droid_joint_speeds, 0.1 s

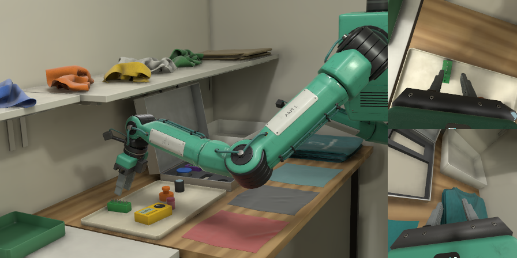R joints -16 24 -18 138 -33 -93 5, 409 -343 107, 59 -55 -59, 1 -73 69, 49. L joints 43 29 -34 75 37 -80 18, 752 315 71, 38 -2 -93, -5 -100 0, 41. Torso joints 677. Base. Camera -29 1687 585, 36 -91 -21, -93 -36 -4

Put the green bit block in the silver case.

[0.00, 0.00, 0.00, 0.00, 0.00, 0.00, 0.00, 0.56, -0.05, -0.01, 0.01, -0.14, -0.01, 0.16, -0.09, 0.63, 0.000, 0.000, 0.000, 0.00]
